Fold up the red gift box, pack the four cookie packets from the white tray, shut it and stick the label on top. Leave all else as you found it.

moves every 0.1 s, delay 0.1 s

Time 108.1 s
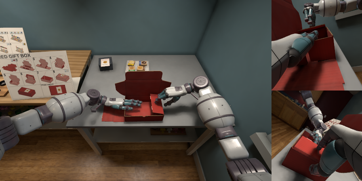C548 R540665373450587498413450497034t521522653i521598655m509554593e605640271 L484689366548584475413542474034t572372591i537323619m506311626e376608295 E500548

R505519500500501503500i500495499 Lt505504502
R496513500 Lt506504502
R491509500i500496499 Lt508505502m500500499
R490508500i500496500 Lt507505503
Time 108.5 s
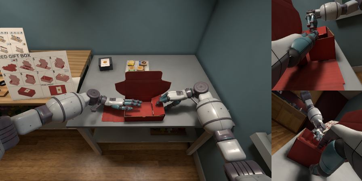C548 R542673372445584499416445498033t521522653i521596655m509554593e603642269 L483689366548584475413541473035t573373590i537323619m506311626e376608295 E500548

R492510500i500496500 Lt498501504
R493513500 Lt495500504m500501502
R492515500 Lt494500504
R491517500 Lt500502503
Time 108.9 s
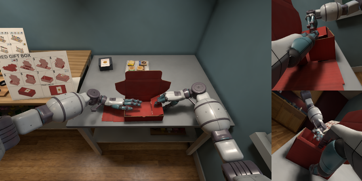C548 R539674373445583500417445497032t521522653i522593654m509555589e602643270 L483689367548584475413541473035t572372592i537323620m506311625e376608296 E500548

R491518500498499499500m500499506 Lt499502503m499500500
R492518500i500499500m500499508 Lt499501503
R494517500i500501500 Lm500499499
R495516500i500502500m499499510 Lt500501503
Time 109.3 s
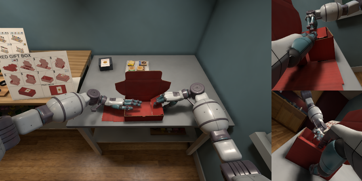C548 R537675374445584500416445497032t521522653i522592655m509555587e601643270 L483689367548584474413541473034t567371592i537323619m506311626e376608296 E500548

hold
Rm499499511 Lt501502502
Rm500499512 Lt500501502
Rm500499513 Lt500501502m500501501
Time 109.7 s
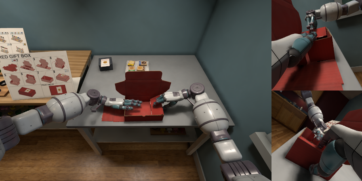C548 R537674374446584501416446497032t521522653i522594655m508555587e601643270 L483689367548584475413541473033t566370593i537323619m506310625e376608296 E500548

Rm500500513 Lt500501502
Lt501502501
Rm500501513 Lt503502501
R493513500497499497500t500503500m500501507 Lt502501501
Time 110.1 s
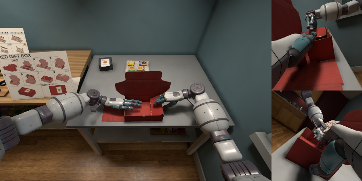C548 R538674374446584501416446497032t521522653i522594655m509553589e601643270 L483689367548584475413541473033t564370593i537323619m506311626e376608296 E500548

R492506500497499492500t500505500m500501505 Lt502501501
R491502501498499487500t500505500m500501504
R491499501498500484500t500504500 Lt501501501
R493498501499500482500t500504500
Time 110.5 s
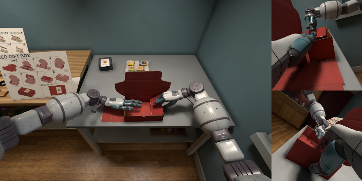C548 R537674372454589500411454497028t521526653i522594655m509553589e603642270 L483689366548584475413542474033t565370592i537323619m506310626e375608294 E500548

R496499500499500482500t500504500
R498501500499500482500t500505499i500494499m499500501
R499502500499500482500m500500498
R500503500500500483500t500504499i501493500m500500497
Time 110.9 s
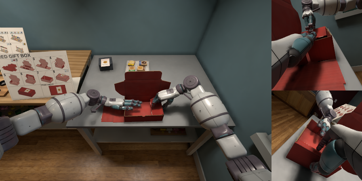C548 R536673372477597500403477498025t521529653i522593654m509554593e607638273 L484689366548585476413542474033t565370592i537323619m506310626e375608294 E500548

R500503500500500484500t500505499m500500497
R500503500500500487500t500506499i500496500m500500497
R502503500t500504500
R504503500i500496499
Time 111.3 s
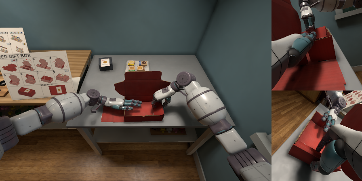C548 R537673373498600500400498498018t522533652i522588654m509554589e609635278 L484689366548585476413542474033t565370592i537323619m506310626e376608294 E500548

R505503499i501495499
R504503499t500502500
R504504500
R505503500t500502500
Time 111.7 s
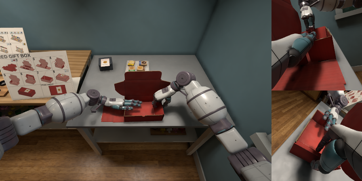C548 R538673373500600501400500497015t522536653i522588654m509554588e609635278 L484689366548585476413542474033t565370592i537323619m506310626e376608294 E500548

R505503500i500495500 Lt501501500
R505502500
R504502500t500501499i501494499
R504502500t500502500i501493499 Lt502501501
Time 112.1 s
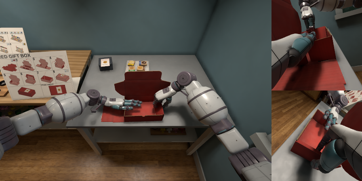C548 R540673373500600501400500497013t522537653i522588655m509554588e610634277 L484689366548585476413542474032t563370591i537323620m506310626e376608294 E500548

Rt500502500
Lt501500502
hold
R500501501t500501500i501493499 L500500501500500500500
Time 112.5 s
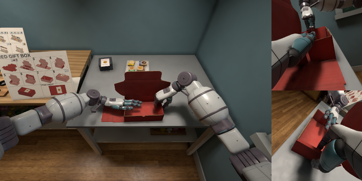C548 R540674373500600501400500497011t522539652i522587655m509554588e610634277 L484689366548585476413542474032t564369591i537323619m506310626e376608294 E500548

L500500501t498501501
Rt500501500 Lt501500500
Rt500503499i501496499 Lt503501499
Rt500504499i501494499 Lt506501499
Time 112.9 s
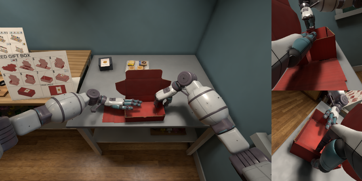C548 R540673373500600501400500497009t522540652i523583654m509554587e610634277 L484688366548585477413542474033t566370593i537323619m506310626e375607294 E500548

Rt500505499i501493499m500500499 Lt505501499
Rt500505499 Lt503501500
R500501499t500507498i501492498 L500506498t502501500
R501500499t500508498i501491498m500500499 L500509496498500501500
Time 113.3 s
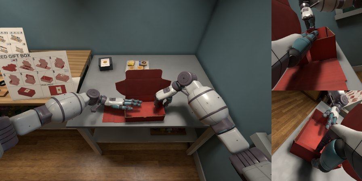C548 R540673373500600501400500497006t522541652i524581654m509554587e610634277 L483688366548585477413542474034t573372592i537323619m506310626e375608294 E500548

Rt501509498i501491498m500500498 L500510495t500500501
R500501499t501509498i501492498 L500510496
Rt501509498i501492498
Rt501510497i501491498m500501499 Lt497499501
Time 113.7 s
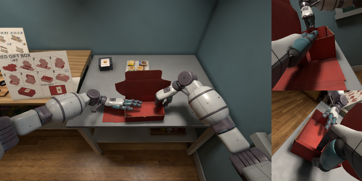C548 R541673373500600501400500498000t522544652i524576653m509554585e610634277 L483689366547585476413542474034t573372591i537323619m506310626e376608294 E500548

Rt502511497i501491498m500501499 Lt495499501
Rt502512496i501491497m500500499
Rt502514496i501491497m500500499 Lt502502501
Rt502514495i501490497m500500498 Lt506503501
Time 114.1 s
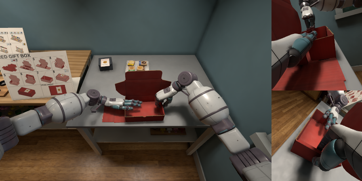C548 R541673373500600500400500498000t522546651i524572653m509555584e610634277 L483689366547585476413542474032t567370591i537323619m506310626e375608294 E500548

Rt503515495i502490497 Lt506503501
Rt503516495i502488496
Rt503517494m500500499
R498501500i502487495m500501498 L500506497t505503502
R498502501500500502500t502514496i501490497 L500503497
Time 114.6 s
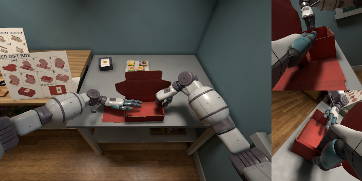C548 R541673373500600500400500498000t522547652i525571653m509555582e610634277 L483689366547585476413542474033t568371591i537323619m506310626e375608294 E500548

R499505501t502512496i501492497m500501498 L500500497m499500500
R499507501t502510497i501493498 L500497498t505502501
R499511500t502509497i501493498 Lt504502501
R499515500i501494498 L501499500t504501500
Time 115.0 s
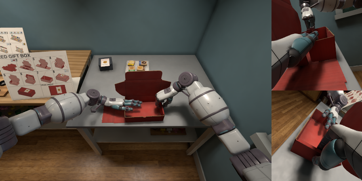C548 R541674373498600500400498498000t522548651i524572653m509556579e611634276 L483688365547585475413541474036t573373593i537323620m506310626e375607294 E500548

R499518500t502508498 Lt499499499m501500500
R500518500t500508498 Lt497498499
R500519500t500508498m500499501
R501520500
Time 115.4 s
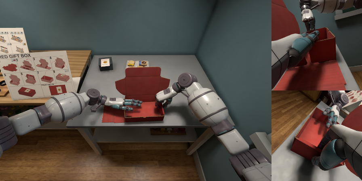C548 R541676374498600502400498497000t523546652i525571653m509557576e610635277 L484688366547585475413541474036t574373592i537323619m506310626e375607295 E500548

R501520500t500509497 L500501502
R502520500
L501494502
L501483502e492489503
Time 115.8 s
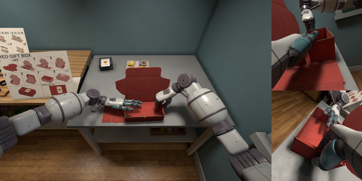C548 R540677374499600502400499497000t522544653i525569652m509557575e610635277 L484688366547585475413541474035t573372592i537323620m507310626e375607295 E500548

R502517500498500500500 L499470504501500501500e486479504
R501516499498500498500 L497459505502501503500
R500514499498500496500 L495454504503501505500
R500513499498500495500 L493451504505502507500
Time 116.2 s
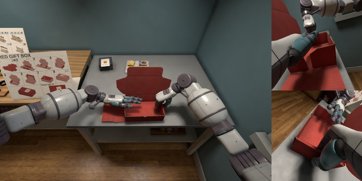C548 R540677374500600502400500497000t522544652i525569652m509556574e610635277 L483677366545586476412540475035t573372592i537323620m506310626e370600295 E500548

R500512499498500495500i500497499 L489454504507503508500e479460505
R500512500498501495500 L485459505509504510500
L481470506510505511500
R501511500499500498500 L478478506511507511500
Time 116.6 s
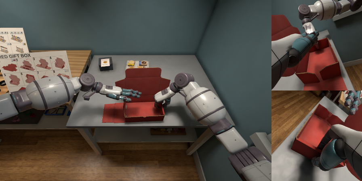C548 R540677373507600502400507497000t522545652i525570652m509556574e610634278 L478659367534593484407531481035t573372592i537323619m507310626e362585296 E500548

L477485506511507511500
L477487507511507512500
L484491505508505509500
L492496503
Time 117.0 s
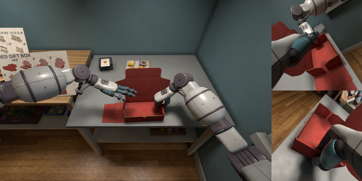C548 R540677373509600502400509497000t522545652i525571652m509556574e610634279 L468652369518598497402518494035t573372592i537323619m507310626e357575296 E500548

L499501502500501501500
hold
hold
hold
